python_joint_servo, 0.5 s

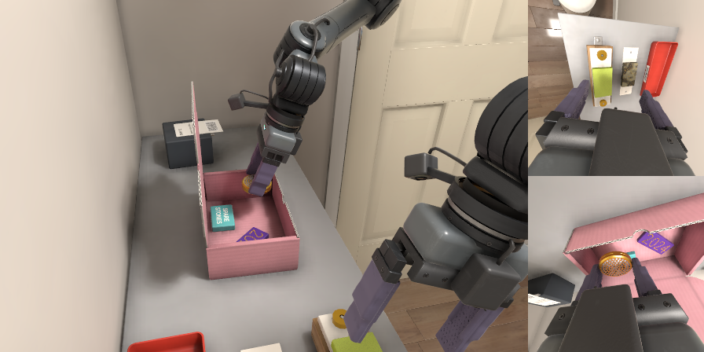R joints 16 31 -46 95 -39 -66 -87, 456 -171 89, 36 -6 -93, 12 99 -2, 56. L joints -17 0 -1 121 9 -83 74, 398 259 176, 34 2 -94, 93 -13 34, 94. Torso joints 689. Camera 581 469 497, -18 -83 -52, -98 21 0
right.servo_j([0.283, 0.543, -0.811, 1.660, -0.673, -1.154, -1.517])
right.gripper.move(0.056)
left.servo_j([-0.303, 0.004, -0.012, 2.107, 0.164, -1.455, 1.285])
left.gripper.move(0.094)
torso.move(0.689)

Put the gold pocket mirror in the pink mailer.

right.servo_j([0.350, 0.530, -0.972, 1.438, -0.486, -0.941, -1.658])
right.gripper.move(0.068)
left.servo_j([-0.303, 0.002, -0.010, 2.107, 0.163, -1.456, 1.283])
